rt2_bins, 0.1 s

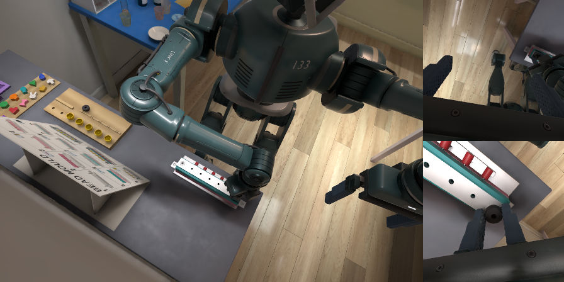R 366 51 73, 0 0 -100, -66 75 0, 25. L 416 242 359, 0 1 -100, 0 -100 -1, 110. Base. Camera 635 -37 773, -50 -6 -86, -34 93 13

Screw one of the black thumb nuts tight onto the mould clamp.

0 128 128 128 128 128 87 213 128 128 128 128 128 128 0 128 128 128
